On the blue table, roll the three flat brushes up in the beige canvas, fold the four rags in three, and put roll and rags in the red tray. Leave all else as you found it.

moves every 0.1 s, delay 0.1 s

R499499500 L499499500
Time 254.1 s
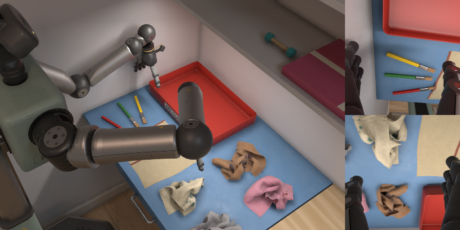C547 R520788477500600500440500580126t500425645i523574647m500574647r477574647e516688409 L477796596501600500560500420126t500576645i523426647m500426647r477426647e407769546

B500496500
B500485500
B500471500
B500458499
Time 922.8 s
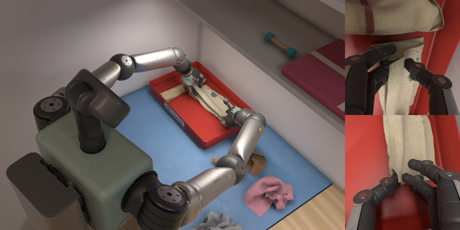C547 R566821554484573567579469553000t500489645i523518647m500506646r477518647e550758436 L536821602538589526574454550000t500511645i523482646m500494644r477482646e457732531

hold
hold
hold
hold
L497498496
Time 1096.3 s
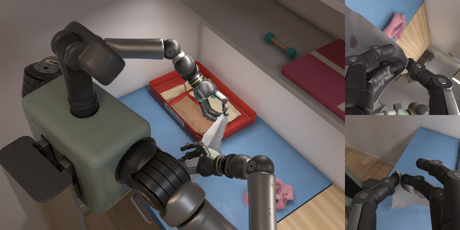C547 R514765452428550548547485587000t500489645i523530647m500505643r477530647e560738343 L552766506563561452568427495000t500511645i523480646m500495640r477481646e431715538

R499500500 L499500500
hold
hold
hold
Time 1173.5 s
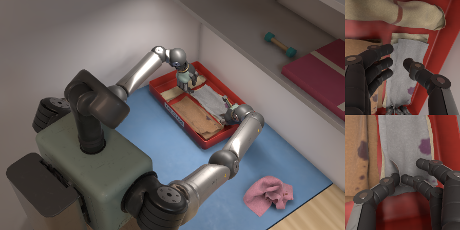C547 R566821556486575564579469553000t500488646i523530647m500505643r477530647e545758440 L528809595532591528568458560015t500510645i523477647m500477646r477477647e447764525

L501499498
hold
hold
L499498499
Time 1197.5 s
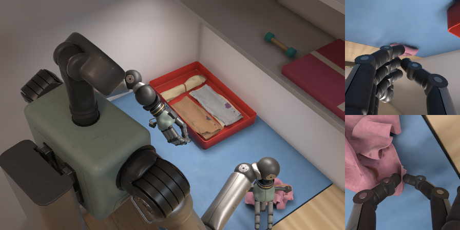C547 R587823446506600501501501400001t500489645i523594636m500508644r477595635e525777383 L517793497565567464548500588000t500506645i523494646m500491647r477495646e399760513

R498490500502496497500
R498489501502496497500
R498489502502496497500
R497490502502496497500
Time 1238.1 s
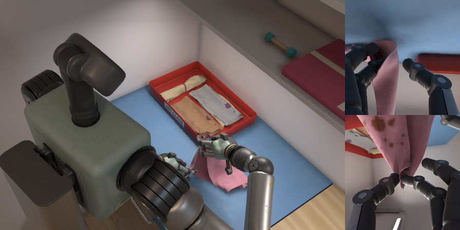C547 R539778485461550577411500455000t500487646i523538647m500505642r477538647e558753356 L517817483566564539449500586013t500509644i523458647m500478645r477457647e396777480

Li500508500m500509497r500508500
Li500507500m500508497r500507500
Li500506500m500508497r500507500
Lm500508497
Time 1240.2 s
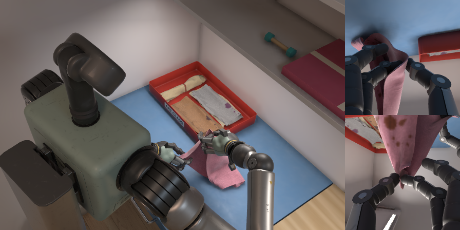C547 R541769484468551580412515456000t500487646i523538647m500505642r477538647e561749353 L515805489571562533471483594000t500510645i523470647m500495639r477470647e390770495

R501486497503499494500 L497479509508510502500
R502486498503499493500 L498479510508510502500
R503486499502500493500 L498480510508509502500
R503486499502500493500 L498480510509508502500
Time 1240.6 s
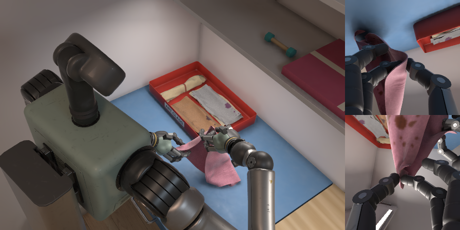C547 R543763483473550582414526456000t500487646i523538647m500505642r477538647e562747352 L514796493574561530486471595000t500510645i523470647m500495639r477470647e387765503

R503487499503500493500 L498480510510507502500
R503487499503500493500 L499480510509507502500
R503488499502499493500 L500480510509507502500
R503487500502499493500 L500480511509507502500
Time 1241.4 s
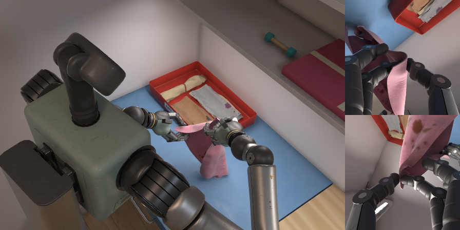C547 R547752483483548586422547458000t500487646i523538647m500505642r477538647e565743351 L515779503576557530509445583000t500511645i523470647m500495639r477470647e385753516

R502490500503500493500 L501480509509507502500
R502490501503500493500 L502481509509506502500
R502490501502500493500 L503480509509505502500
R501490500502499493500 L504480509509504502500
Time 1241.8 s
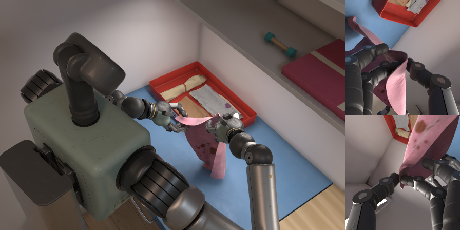C547 R548748484488546588427556460000t500487646i523538647m500505642r477538647e565742351 L516771508577555531518434573000t500511645i523470647m500495639r477470647e387748521

R501490500503499493500 L504480509509504502500
R502490500503500493500 L504481509509504502500
R501490500503500493500 L505480509509504502500
R501491500503500493500 L505480509509503502500
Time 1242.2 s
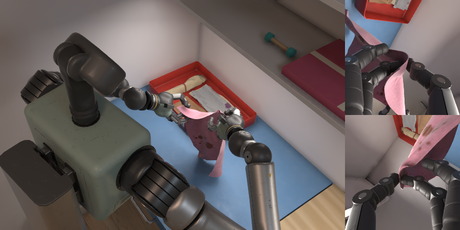C547 R549744485491543590434565462000t500487646i523538647m500505642r477538647e566741351 L518762512577553534524425562000t500511645i523470647m500496639r477470647e393746526

R502492500503500492500 L505481510509503503500
R501492500503500492500 L505481510509504503500
R501493501503500493500 L504481510509504502500
R501494501502500493500 L504481510509504502500
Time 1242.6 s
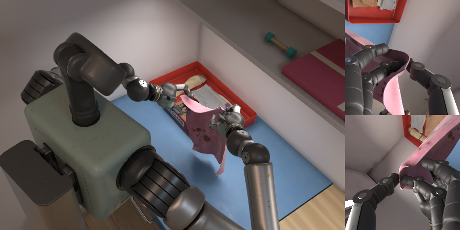C547 R550741485496540592442574466000t500487646i523538647m500505642r477538647e565742350 L520754517577551537530419550000t500511645i523470647m500496639r477470647e400742529

R501494502502500493500 L505481509509503503500m500507497
R502495502503500492500 L505481510509501503500
R502496503503499492500 L505481510508500503500
R502496503503499492500 L505481511508501503500e522477511
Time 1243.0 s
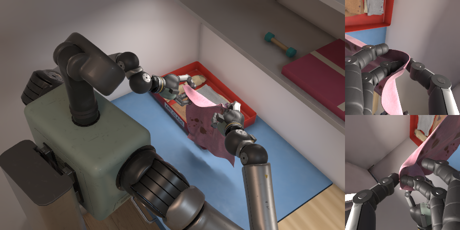C547 R552739486500536593451581468000t500487646i523538647m500505642r477538647e565743350 L523746522576549542535414538000t500511646i523470647m500496639r477470647e410737533

R501497504503500492500 L505481511508501503500m500507496e517471514
R500497504503500493500 L504482511508500503500e516470514
R500497504503500494500 L503485509507500503500e513477510
R500498503502500495500 L502489506505500502500e508484507
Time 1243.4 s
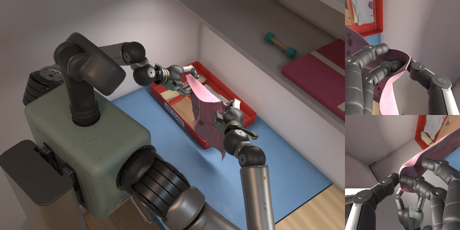C547 R553738488503532595460587472000t500487646i523538647m500505642r477538647e563745351 L525739527575548547539412527000t500511646i523470647m500496639r477470647e417726539

L500494502
L499497500
R499499499
hold
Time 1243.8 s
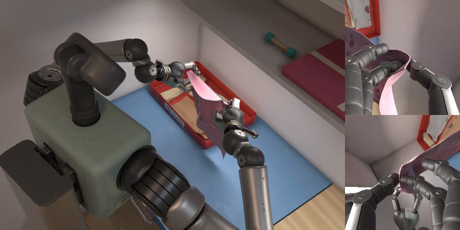C547 R553738489504531595462588473000t500487646i523538647m500505642r477538647e563746351 L525738528574547547540412526000t500511646i523470647m500496639r477470647e418723539

hold
hold
hold
hold
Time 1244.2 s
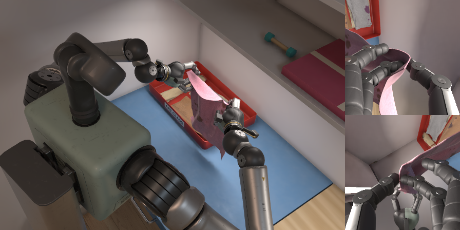C547 R553738489504531595462588472000t500487646i523538647m500505642r477538647e563746351 L525738527574547547540412526000t500511646i523470647m500496639r477470647e418723539

hold
hold
hold
hold
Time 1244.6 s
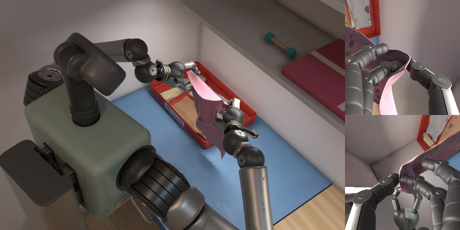C547 R553738489504531595462588472000t500487646i523538647m500505642r477538647e563746351 L525738527574547547540412526000t500511646i523470647m500496639r477470647e418723539

hold
hold
hold
R498499500
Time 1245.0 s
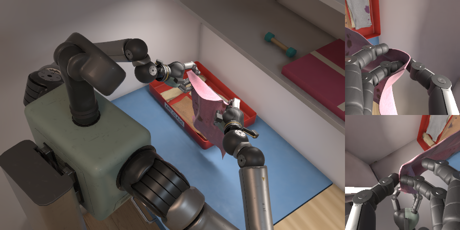C547 R553738489504531595462588472000t500487646i523538647m500505642r477538647e563746351 L525738527574547547540412526000t500511646i523470647m500496639r477470647e418723539

hold
hold
hold
hold
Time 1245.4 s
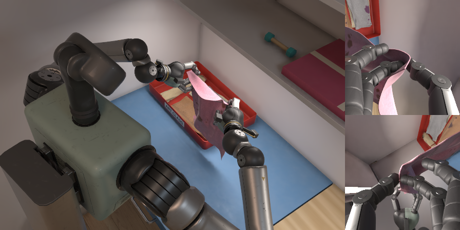C547 R552738489504531595462588472000t500487646i523538647m500505642r477538647e563746351 L525738527574547547540412526000t500511646i523470647m500496639r477470647e418723539

L498499498
hold
hold
hold
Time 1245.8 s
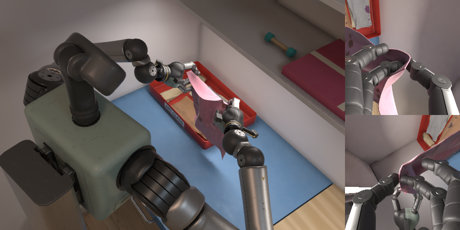C547 R552738489504531595462588472000t500487646i523538647m500505642r477538647e563746351 L525738527574547547540412526000t500511646i523470647m500496639r477470647e418723539

hold
hold
hold
hold
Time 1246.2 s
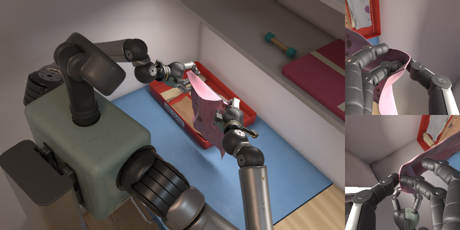C547 R552738489504531595462588472000t500487646i523538647m500505642r477538647e563746351 L525738527574547547540412526000t500511646i523470647m500496639r477470647e418723539

hold
hold
hold
hold
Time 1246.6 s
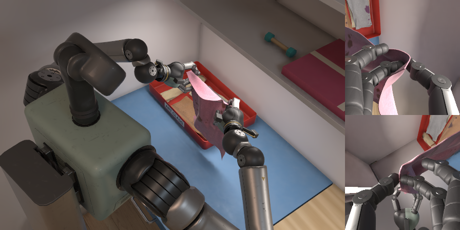C547 R552738489504531595462588472000t500487646i523538647m500505642r477538647e563746351 L525738527574547547540412526000t500511646i523470647m500496639r477470647e418723539

hold
hold
R500498502 L500499503e494499501
R502497506500501500500 L502499507e490497502
R504497511500502499500 L503499512501499499500e488499501
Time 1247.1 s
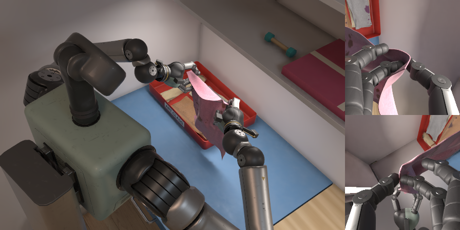C547 R553737490504531595462588473000t500487646i523538647m500505642r477538647e563746353 L525738528574547547540412526000t500511646i523470647m500496639r477470647e416722540

R505497514500502499500 L504499516
R505497515500502499500 L503500518
R504496515499502499500 L503499518500499499500
R504497515499503499500 L503499517501498499500
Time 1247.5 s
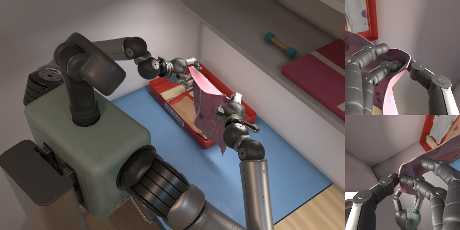C547 R555737496507532595462589473000t500487646i523538647m500505642r477538647e564748361 L527738536574547549539412526000t500511646i523470647m500496639r477470647e410723540

R504497515500503499500 L503499516
R503498515500502499500 L502499516501499500500
R503498516500502499500 L502499517500498499500
R503499516500502499500 L502499517500498499500
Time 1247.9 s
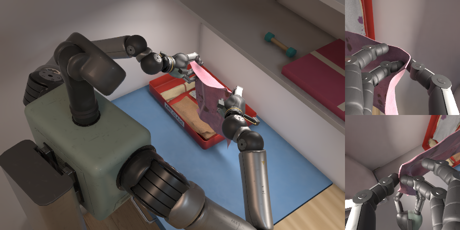C547 R557736503511532594463589474000t500487646i523538647m500505642r477538647e564750370 L529738544573546551538411526000t500511646i523470647m500496639r477470647e407723540

R502499516500502500500 L501500517
R501499516 L501499517501498499500
R501499517500501499500 L500499517
R501500517 L500500517500498500500
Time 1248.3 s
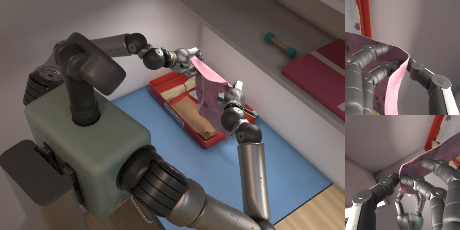C547 R558736511513532594462589475000t500487646i523538647m500505642r477538647e563751378 L530738552572545553536411526000t500511646i523470647m500496639r477470647e405722540

R500500518500501499500 L500500517500498500500
R500500517500502499500 L500499517500498499500
R499500517 L499499517500498499500
R499499518500501500500 L499499517
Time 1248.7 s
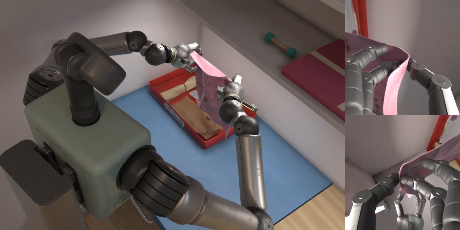C547 R558736519516532593463590475000t500487646i523538647m500505642r477538647e562752386 L530739560570545555535410528000t500511646i523470647m500496639r477470647e404722540

R499500518499501500500 L499499517501498500500
R499499518500501499500e494502521 L499499517501498499500
R499500517500501499500 L499500517501498499500
R498500517 L498500517
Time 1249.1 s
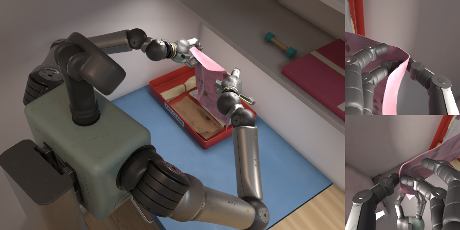C547 R558737528517533593464590475000t500487646i523538647m500505642r477538647e560753394 L530739568569544557534410528000t500511646i523470647m500496639r477470647e402721540

R498499517500501500500 L498499517500499500500
R498500517500501500500 L498499517500499500500
R498500517500501499500 L497499517500499500500
R497500517500501499500 L497500517500499500500
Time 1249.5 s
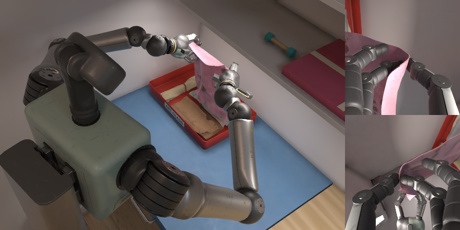C547 R557737536518533593464590475000t500487646i523538647m500505642r477538647e558751401 L529739576568544559533410528000t500511646i523470647m500496639r477470647e401720540

R497500516500501500500 L497500517
R497499517500501500500 L497500516500499500500
R498500517 L497499516
R497500516500501500500 L497499517500499500500
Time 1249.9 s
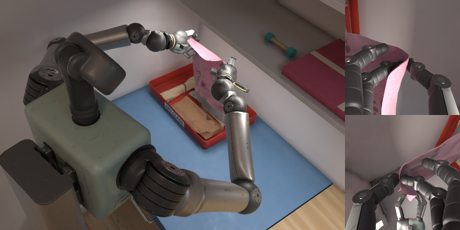C547 R556737544520533592464590475000t500487646i523538647m500505642r477538647e557750408 L528740584567544559533410529000t500511646i523470647m500496639r477470647e401720540

R497501515 L497500516
R497500513500501500500 L497499512501499500500
R498499509 L498499509
L499499503
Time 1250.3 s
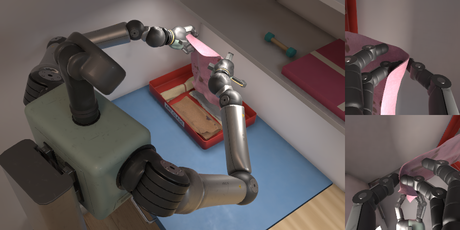C547 R554738551521533592463590476000t500487646i523538647m500505642r477538647e555748414 L526740591567544560533410529000t500511646i523470647m500496639r477470647e400719540

R500499499
hold
L500498498
hold
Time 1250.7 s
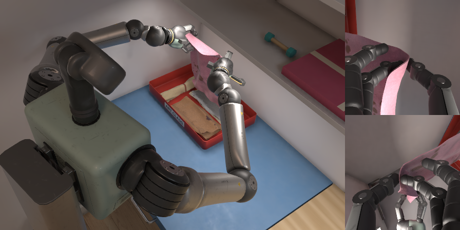C547 R554738552521533592463590476000t500487646i523538647m500505642r477538647e555748414 L526740592567544561533410529000t500511646i523470647m500496639r477470647e400719540

hold
R500499498
R501499497 L501498498
hold
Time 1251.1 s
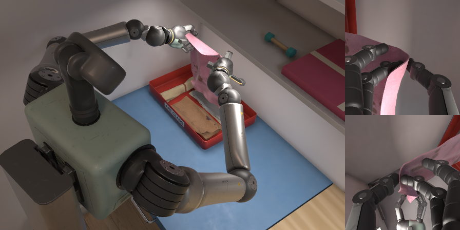C547 R554738552521534592464590476000t500487646i523538647m500505642r477538647e555748414 L526740592567544561533410529000t500511646i523470647m500496639r477470647e400719540

hold
hold
hold
R500501498 L500501498
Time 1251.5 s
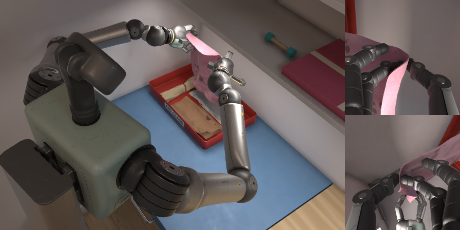C547 R555738552521533592463590476000t500487646i523538647m500505642r477538647e555748414 L527740592567544561533410529000t500511646i523470647m500496639r477470647e401719540

R500507498e498508502 L500507498e503508500
R500515498e498517503 L500515498e503516500
R500521499e499521502 L500520499e503522500
R500520499e500520502 L500520499e502522500
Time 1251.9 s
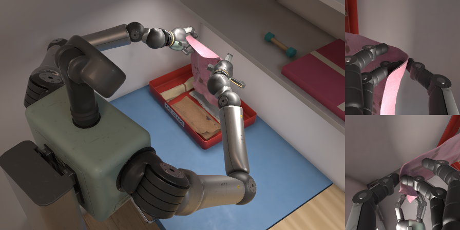C547 R554743552521534592463590475000t500487646i523538647m500505642r477538647e555754414 L527745592567544561533410529000t500511646i523470647m500496639r477470647e401725540

R500516498e500519503 L500517498e503520500
R500509498e500511503 L500508498e503512500
R499501498e500503502
hold
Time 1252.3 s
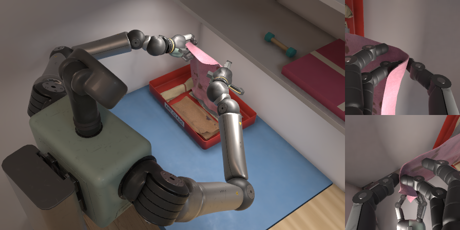C547 R555749552521533592463590476000t500487646i523538647m500505642r477538647e555760414 L527751592567544561533410529000t500511646i523470647m500496639r477470647e401730540

hold
hold
hold
hold
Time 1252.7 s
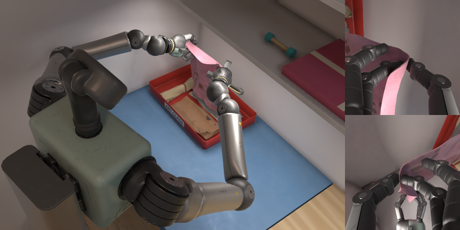C547 R554749552521533592463590476000t500487646i523538647m500505642r477538647e555760414 L527751592567544561533410529000t500511646i523470647m500496639r477470647e401730540

hold
R500499498
hold
hold
hold
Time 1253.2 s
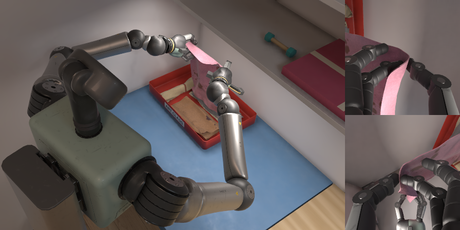C547 R554749552521533592463590476000t500487646i523538647m500505642r477538647e555760414 L527751592567544561533410529000t500511646i523470647m500496639r477470647e401730540

hold
hold
R501501499 L501501499499499500500
R503503500499500500500 L502503500
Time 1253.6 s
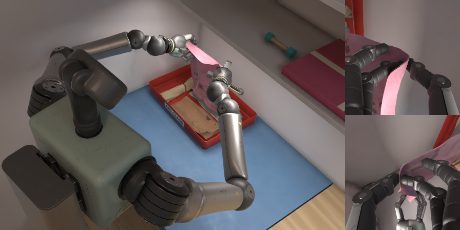C547 R555749552521533592464590476000t500487646i523538647m500505642r477538647e555760414 L527752592566544561533410530000t500511646i523470647m500496639r477470647e401730540

R504505501499500501500 L504505501499499501500
R504506501 L504507501499498501500
R503507500499500501500 L503507500499498501500
R502508499499500501500 L502508499499498501500
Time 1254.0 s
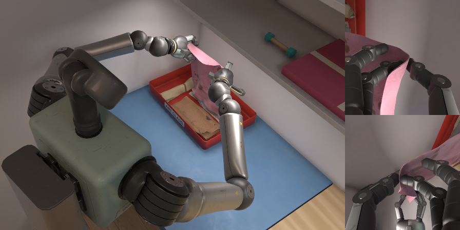C547 R556752553521535591462589474000t500487646i523538647m500505642r477538647e555760414 L528755593564546561533411532000t500511646i523470647m500496639r477470647e404732540

R500507499499500502500 L500507498499498501500
R498507498 L499507497499499501500
R496507496 L497507496499499501500
R495507495500500501500 L495507495499499501500
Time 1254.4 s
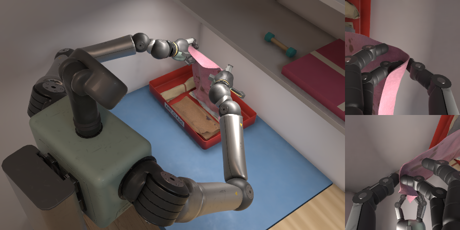C547 R556756553520537591461588473000t500487646i523538647m500505642r477538647e554761414 L528759593562548562533412534000t500511646i523470647m500496639r477470647e405733540

R495506494499500501500 L494505495499499501500
R495504494499500501500 L494504495499498501500
R494504494499500502500 L494504494499498501500
R494504494 L494504493499498501500
